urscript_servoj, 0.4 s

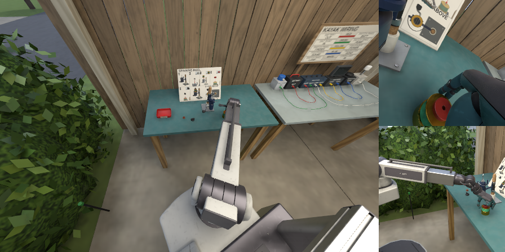R joints 48 81 155 1 -44 -2, 560 -535 53, 0 0 -100, 69 -72 0, 69, tips 15 6 122, 24 90 123, 6 90 123, -8 32 78, -18 32 70. Torso joints 670. Base. Camera 21 132 826, 56 -31 -77, -48 -88 0
servoj([0.8318, 1.4169, 0.155, 0.0187, -0.7675, -0.0303])
rq_move(66)
set_thumb([0.015, 0.006, 0.122])
set_index([0.024, 0.090, 0.123])
set_middle([0.006, 0.090, 0.123])
set_ring([-0.008, 0.032, 0.078])
set_little([-0.018, 0.032, 0.070])
set_torso([0.670])
set_base([0.000, 0.000, 0.0000])

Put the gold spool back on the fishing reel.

rq_move(101)
set_thumb([0.015, 0.012, 0.122])
set_index([0.024, 0.082, 0.123])
set_middle([0.006, 0.082, 0.123])
set_ring([-0.008, 0.031, 0.077])
set_little([-0.018, 0.033, 0.070])
set_base([0.000, 0.000, 0.0002])
